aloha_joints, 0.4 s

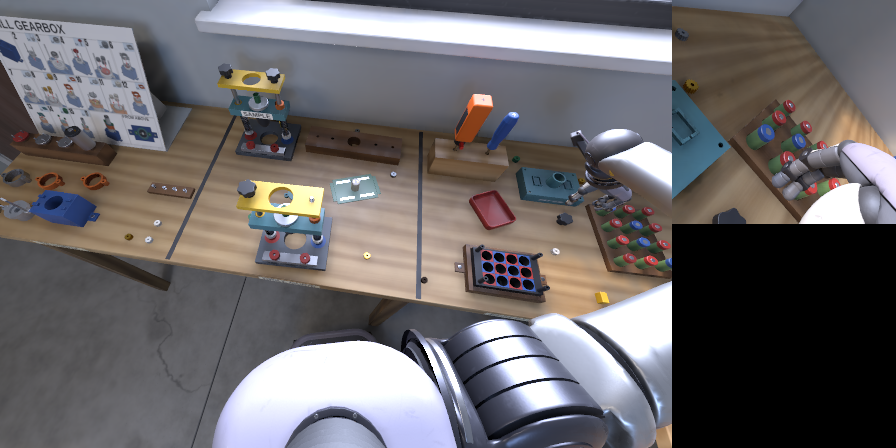R joints 146 76 6 75 70 71 -74, 377 -620 88, 0 -1 -100, -24 -97 0, 48, tips 12 9 105, 20 69 105, 6 70 105, -8 34 56. Torso joints 812. Base. Head -6 63. Camera 114 -7 615, 45 -5 -89, -10 -99 0
[2.545, 1.330, 0.098, 1.317, 1.223, 1.231, -1.297, 0.59, 0.012, 0.009, 0.105, 0.020, 0.069, 0.105, 0.006, 0.070, 0.105, -0.008, 0.034, 0.056, 0.812, 0.000, 0.000, 0.000, -0.100, 1.098]

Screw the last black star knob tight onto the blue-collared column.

[2.539, 1.330, 0.100, 1.311, 1.226, 1.227, -1.300, 0.60, 0.012, 0.009, 0.105, 0.020, 0.069, 0.105, 0.005, 0.071, 0.105, -0.008, 0.034, 0.056, 0.812, 0.000, 0.001, 0.000, -0.099, 1.096]
